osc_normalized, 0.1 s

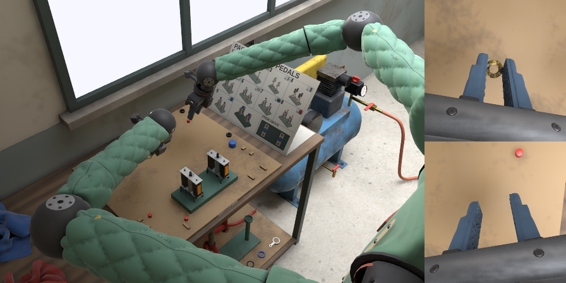R 959 -293 114, 32 7 -95, 14 -99 -2, 35. L 917 -29 118, 46 -3 -89, -7 -100 -1, 19. Camera 86 550 1050, 51 -55 -66, -74 -67 -1

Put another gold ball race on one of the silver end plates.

[0.126, -0.082, -0.038, 0.000, -0.041, 0.026, 0.37, -0.118, -0.083, 0.030, 0.000, 0.000, 0.000, 1.00]
